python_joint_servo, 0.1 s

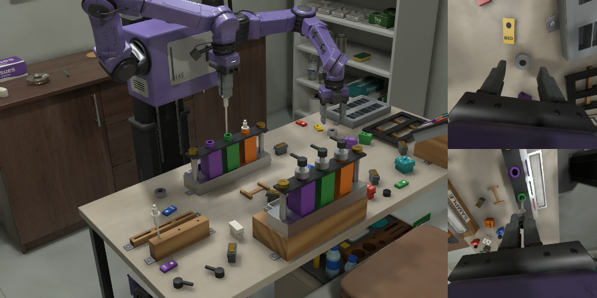R joints 155 24 50 115 -13 -83 0, 388 -78 292, 0 0 -100, -99 12 0, 12. L joints 83 82 84 114 -68 -94 28, 430 376 62, 0 0 -100, 55 84 0, 58. Torso joints 737. Base. Camera 1576 -1066 926, -68 56 -47, 65 76 -5
right.servo_j([2.700, 0.421, 0.866, 1.999, -0.225, -1.456, -0.005])
right.gripper.move(0.012)
left.servo_j([1.441, 1.430, 1.473, 1.993, -1.193, -1.641, 0.486])
left.gripper.move(0.058)
torso.move(0.737)
base.move(0.000, 0.000, 0.000)

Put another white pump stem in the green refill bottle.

right.servo_j([2.655, 0.408, 0.838, 2.050, -0.319, -1.342, -0.014])
right.gripper.move(0.000)
